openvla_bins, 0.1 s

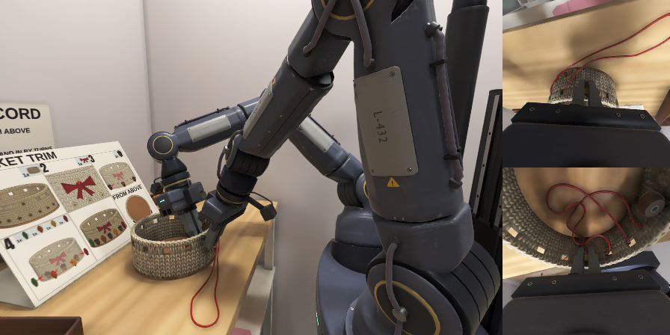R -127 163 588, 36 93 -2, 49 -17 85, 7. L -91 167 568, -38 84 38, -49 17 -85, 7. Base. Camera 347, 1 -98 -20

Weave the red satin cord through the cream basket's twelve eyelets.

128 128 128 128 128 128 39 128 128 128 128 128 128 0 128 128 128
